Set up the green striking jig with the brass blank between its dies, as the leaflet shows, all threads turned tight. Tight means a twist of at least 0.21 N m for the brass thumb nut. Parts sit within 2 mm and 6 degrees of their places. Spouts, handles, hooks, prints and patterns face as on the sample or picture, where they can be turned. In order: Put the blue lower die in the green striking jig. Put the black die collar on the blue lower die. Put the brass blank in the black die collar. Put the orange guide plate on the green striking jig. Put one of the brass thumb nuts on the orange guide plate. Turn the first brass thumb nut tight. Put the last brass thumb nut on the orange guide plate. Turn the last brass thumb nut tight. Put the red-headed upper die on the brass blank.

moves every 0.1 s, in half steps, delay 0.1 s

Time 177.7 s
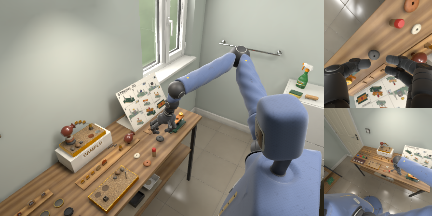C535 R496723496477595520405483473034t500471659i515528660m485528660e602609533

R450526407508472499500e398488480
R459524424508478501500e412496480
R473520448506486501500
R485514470504492501500
R494508485
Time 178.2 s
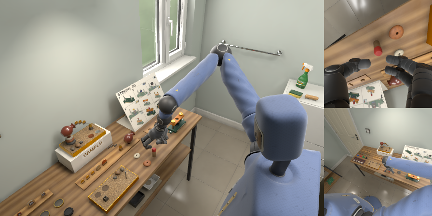C535 R486729479474594523412487455034t500471659i515528660m485528660e579607527

hold
hold
hold
hold
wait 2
R502502498
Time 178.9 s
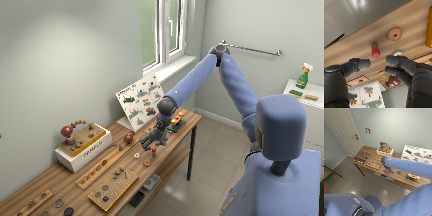C535 R485730478474594523412486455034t500471659i515528660m485528660e578607527

R502508498
R502516500500498500500
R502524500
R502526498
R502524498t500505500i500496500m500496500
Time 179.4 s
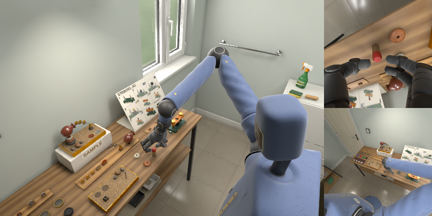C535 R486735479474594522412486454034t500471659i515528660m485528660e577611528

R502516498t500512500i500488500m500488500e496510503
R501510496t500503499i500498499m500498499
R499504496t500501500i500498500m500498500
Rt500497500i500499500m500499500
Rt500502498i500494499m500494499
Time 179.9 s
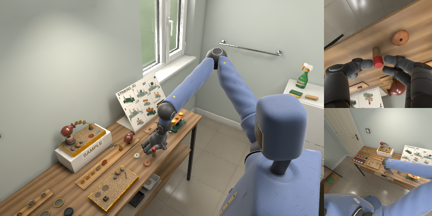C535 R486738479474594522412486454023t500477659i515522660m485522660e576612529

Rt500507496i500491497m500491497
Rt500505500i500501500m500495500
Rt500501500i500499500m500500501
Rt500504498i500494498m500499499
Rt500508495i500489495m500495496
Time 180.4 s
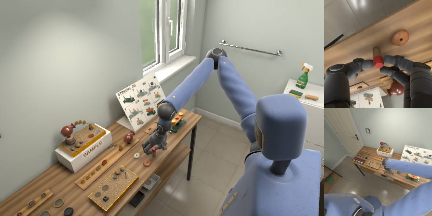C535 R486738479474594522412486454016t500479658i515520660m485516659e576612529

R502496498t500509495m500494496
R502488498t500511495i500488495m500494498
R504478501500502500500t500508497i500491497m500498501
R513470518500504498500t500504498i500493498m500502502
R524466537498506498500t500503498
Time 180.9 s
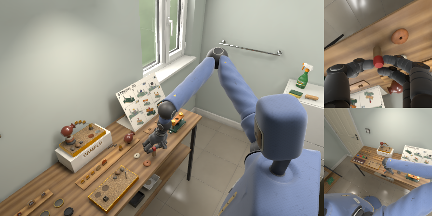C535 R487735481475594522412487455012t500481658i515520660m485510657e579611529

R536460561494510499500e595504521
R547456579494514499500t500505497i500492497e615508524
R553452591494518499500t500506497e623516523
R554454595494522501500i500491497m500499500e623520519
R556454596496524501500t500508496i500491496e613522512
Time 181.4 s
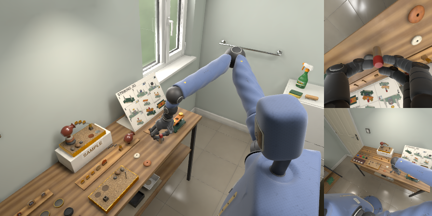C535 R500724502477595520406484469013t500480658i515519660m485512658e609613535

R556456596498526500500m500498500e603522508
R556458594500526502500t500509496i500489496m500497500e592522503
R556458596502528502500t500508496i500490496m500498500e581524501
R556460596502528502500t500507496i500491496e575524498
R554464595502530500500t500506497i500492497m500502501e562522498
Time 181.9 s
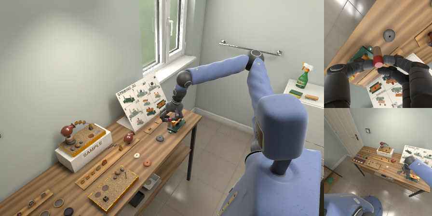C535 R515714529480595523402481493011t500481659i515519661m485509657e634619535

R551478589505530495500t500504498i500493497m500503501e534512499
R543496580509530492500t500503498e508508501
R531518564509526491500i500494497m500503501e490506504
R520534547509520491500i500494498e479504505
R510532525507512495500i500493497m500501500
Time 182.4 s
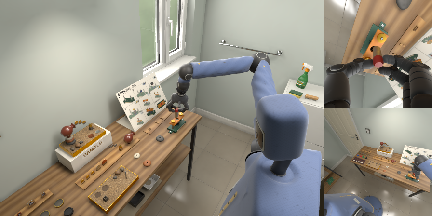C535 R526716550492595531402487516014t500480659i515519661m485513659e638621535

R505522507506508497500t500505498i500492497m500499500
R502510500t500506497
Ri500492496
hold
Rt500505497
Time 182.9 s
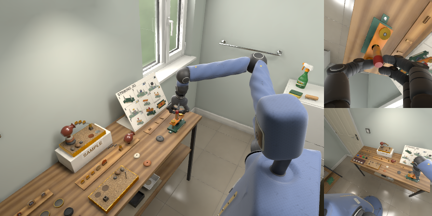C535 R527720552495594533403488519013t500480659i515519661m485512659e636622536

hold
Ri500493497
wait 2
R503498493t500504498
R505502493500500498500m500501500
R503506493
R501510496
R499514496
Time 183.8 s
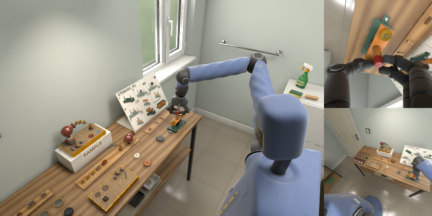C535 R527722551495594533403488519013t500480659i515519661m485513659e635622536

R501516496t500505497m500499500
R501516496
R502516498
R500512498
R500508498t500504498i500495498
